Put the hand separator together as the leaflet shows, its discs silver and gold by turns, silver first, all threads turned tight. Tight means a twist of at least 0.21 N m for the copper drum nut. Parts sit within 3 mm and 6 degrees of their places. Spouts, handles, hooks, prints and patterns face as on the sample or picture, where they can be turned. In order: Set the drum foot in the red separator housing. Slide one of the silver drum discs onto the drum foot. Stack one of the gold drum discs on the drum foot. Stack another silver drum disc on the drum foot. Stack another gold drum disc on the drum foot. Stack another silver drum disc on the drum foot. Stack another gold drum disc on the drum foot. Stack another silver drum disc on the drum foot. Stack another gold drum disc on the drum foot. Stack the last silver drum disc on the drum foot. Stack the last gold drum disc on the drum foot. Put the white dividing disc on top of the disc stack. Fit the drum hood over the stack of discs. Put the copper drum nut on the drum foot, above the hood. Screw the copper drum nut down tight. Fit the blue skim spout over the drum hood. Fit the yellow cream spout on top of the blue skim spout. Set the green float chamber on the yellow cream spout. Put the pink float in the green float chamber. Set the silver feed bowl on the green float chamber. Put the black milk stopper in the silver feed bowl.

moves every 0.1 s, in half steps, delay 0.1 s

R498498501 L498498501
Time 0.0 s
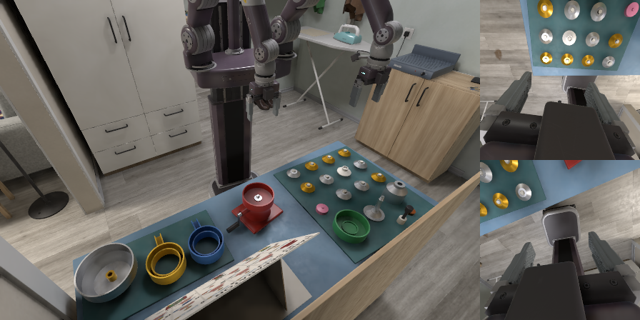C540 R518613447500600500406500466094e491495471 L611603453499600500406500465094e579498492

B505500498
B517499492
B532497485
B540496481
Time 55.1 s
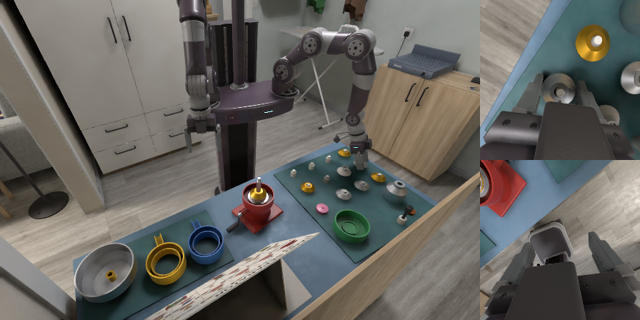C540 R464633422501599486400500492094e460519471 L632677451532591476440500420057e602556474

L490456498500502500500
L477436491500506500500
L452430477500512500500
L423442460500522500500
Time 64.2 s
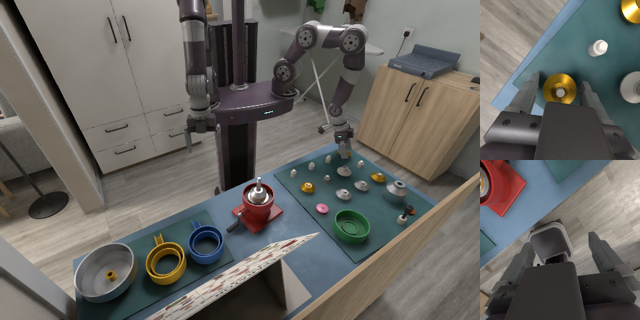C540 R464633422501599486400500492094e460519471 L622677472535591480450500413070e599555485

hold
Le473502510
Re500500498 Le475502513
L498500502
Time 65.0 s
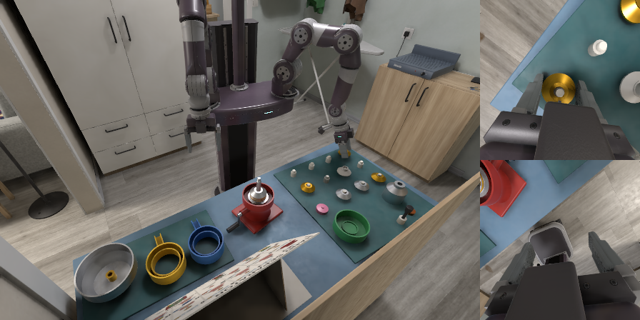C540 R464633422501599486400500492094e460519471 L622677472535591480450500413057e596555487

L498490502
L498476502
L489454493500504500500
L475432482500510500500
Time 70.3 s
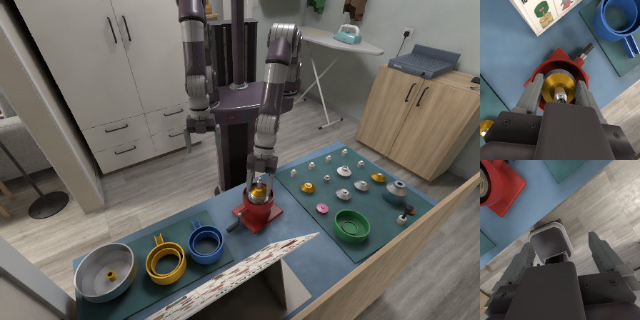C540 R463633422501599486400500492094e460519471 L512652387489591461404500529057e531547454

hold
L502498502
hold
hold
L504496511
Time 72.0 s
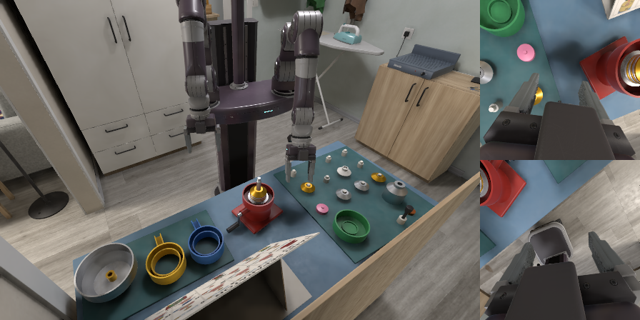C540 R463633422501599486400500492094e460519471 L558656404503591460400500491070e554541458

L621522508498470500500e563522492
L621522508498470500500e565524492
L621522508500470498500e563526493
L615526507500472498500e561530493
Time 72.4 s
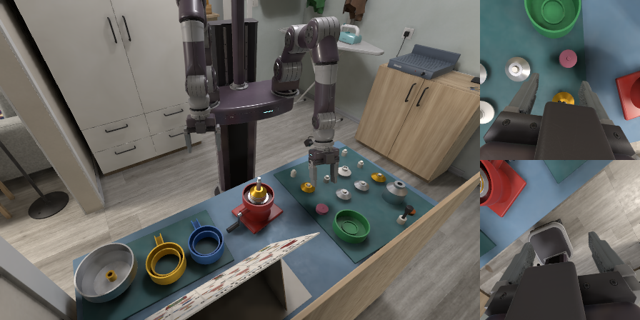C540 R464633422501599486400500492094e460519471 L582661405511591461404500471070e567545456

L605536507500474498500
L578550507498482500500
L546562506498490500500
L520560504
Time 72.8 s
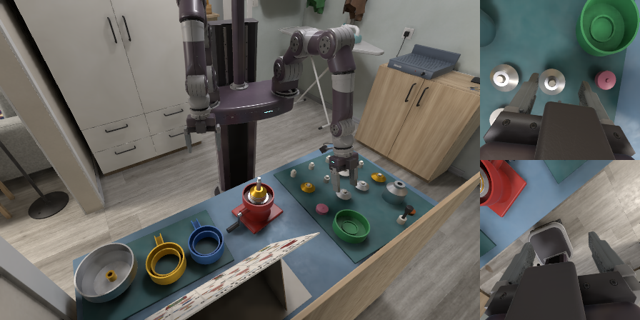C540 R464633422501599486400500492094e460519471 L598671406516591463409499459070e576555453

L506544501500498498500
L502524502
hold
hold
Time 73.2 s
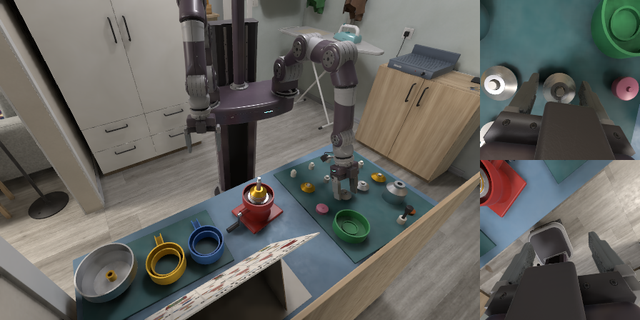C540 R464633422501599486400500492094e460519471 L599678406517591463409500458070e578560451

hold
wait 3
L498498500
hold
L498498502
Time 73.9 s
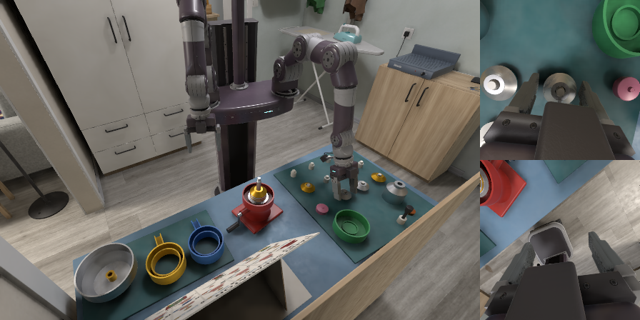C540 R464633422501599486400500492094e460519471 L598677406517591463409500458070e577560451

hold
hold
L500498502500500500483
hold
hold
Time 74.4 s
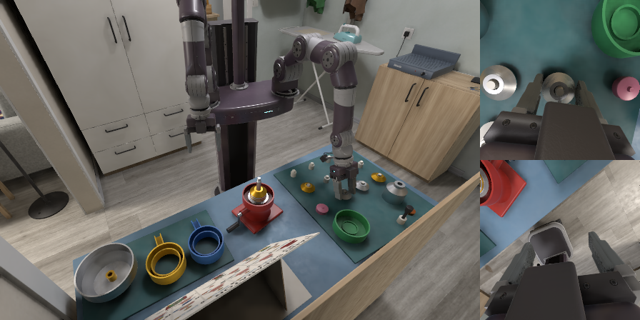C540 R464633422501599486400500492094e460519471 L598677406517591463409500458057e577560451

hold
L500494500500500500496
L500484500
L496468501
L485444501498502500500
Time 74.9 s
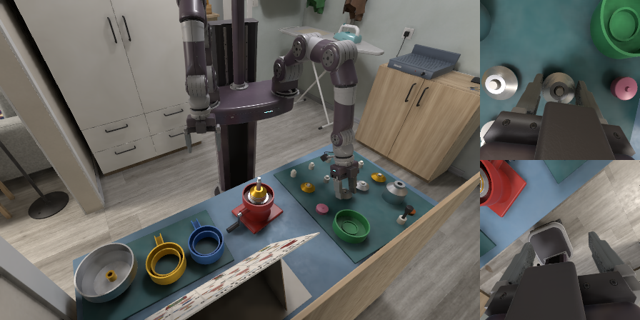C540 R464633422501599486400500492094e460519471 L598673406517591463409500458057e577558452

L468428495500508500500
L439430489500516500500
L414438483500520500500
L400444480500524500500
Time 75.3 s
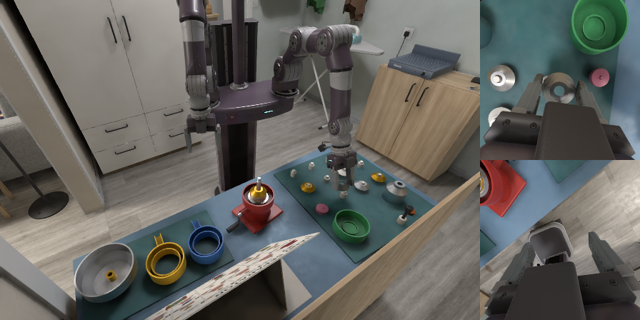C540 R464633422501599486400500492094e460519471 L585659403513591461405501469057e569546456

L397446477502526502500
Re500500498 L394446479502526502500e441472528
L394444479500526500500e443472528
Re501498494 L394444480500526500500e445476527
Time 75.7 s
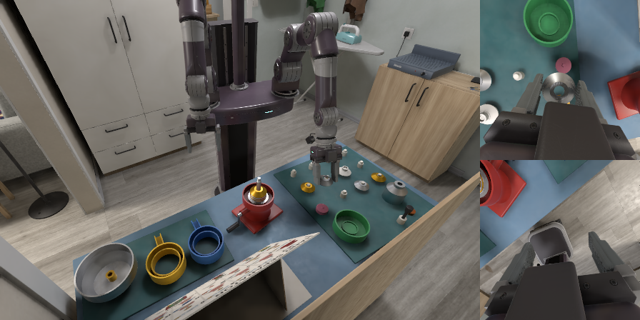C540 R463633422501599486400500492094e460519471 L565649399506591460401500487057e557539460

L394444479500524500500
L394446480500524500500
L394444479500526502500
L396446481500524502500
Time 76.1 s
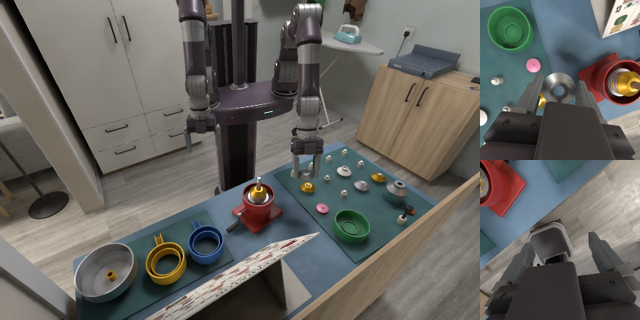C540 R463633422501599486400500492094e460518470 L544638394499591459400501504057e548534465

L396450481500524502500
L392462480500524502500
L391478482500524502500
L400498482500522500500
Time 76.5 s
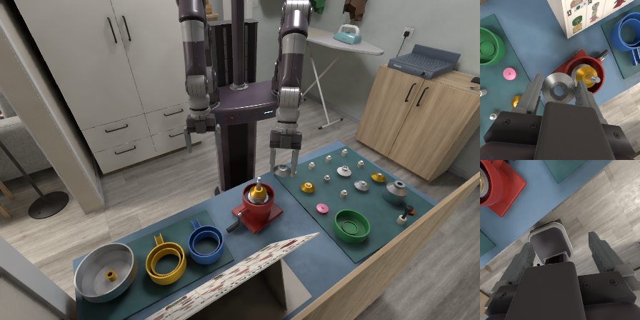C540 R463633422501599486400500492094e460518470 L525632390493591460402501518057e539533465

L415514485500520500500
L441518489500514502500
L466514497500508502500
L486506499
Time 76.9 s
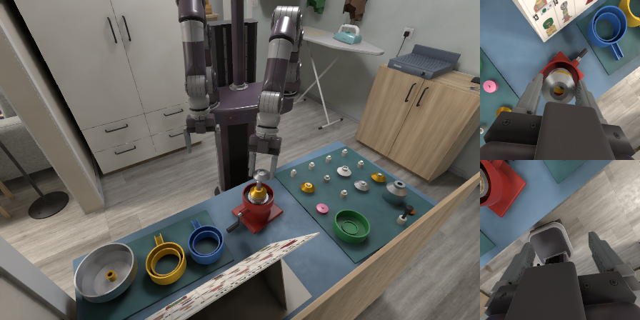C540 R463633422501599486400500492094e460518471 L512635388489591461404500528057e534537462

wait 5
L501498504
hold
hold
L502512502
